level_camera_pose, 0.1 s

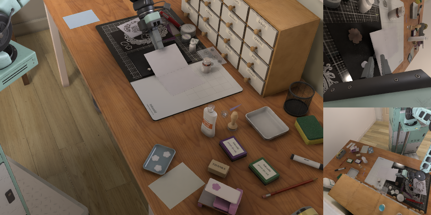R 0 963 1257, 36 71 -61, 36 -71 -61, 20. Camera 1767, 1 72 70, 100 -1 0
R500741564536571439536429439020

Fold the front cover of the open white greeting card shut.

R501742562536570439535429439018
